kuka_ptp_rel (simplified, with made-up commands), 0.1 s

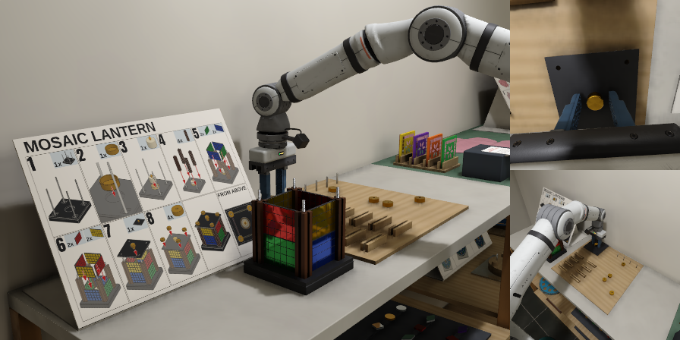R joints -5 64 53 0 63 13, 782 64 46, 0 0 -100, 14 99 0, 40. Torso joints 544. Camera 119 1107 423, 55 -80 -24, -83 -56 -2

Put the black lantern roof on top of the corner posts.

; hold
